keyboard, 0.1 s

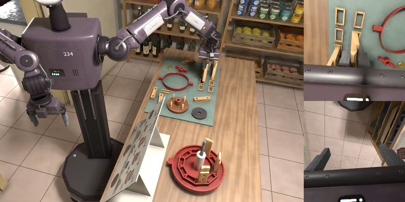R -389 759 649, 0 100 0, 100 0 2, 110. L 337 868 1185, 0 100 0, -98 0 19, 15. Base. Camera 1856, 1 70 72, 100 -2 0

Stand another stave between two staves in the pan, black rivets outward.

L> d4 r8 s18 q4 x15
